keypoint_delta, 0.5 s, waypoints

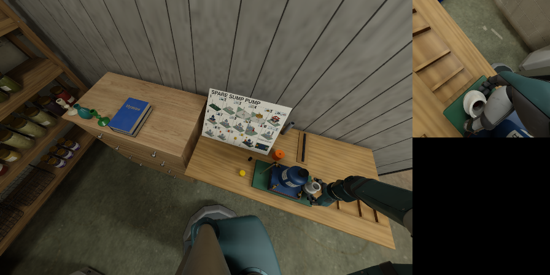R 519 703 95, 12 80 59, -16 60 -78, 73, tips 15 3 124, 23 90 125, 6 90 125. Base. Head 83 62. Camera 1635, 0 88 47, 100 0 0

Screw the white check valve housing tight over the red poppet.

R560500510340503467446497493t500500500m500500500 B500500500
